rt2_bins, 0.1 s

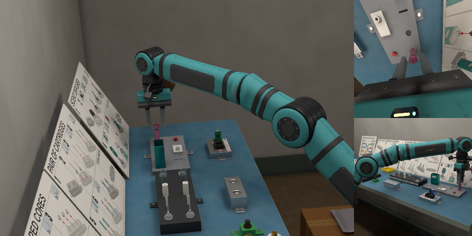R 902 -540 74, 0 0 -100, 98 21 0, 34. Camera 541 1270 818, 15 -92 -37, -99 -13 -6

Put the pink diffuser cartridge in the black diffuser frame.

0 128 128 128 127 128 128 216
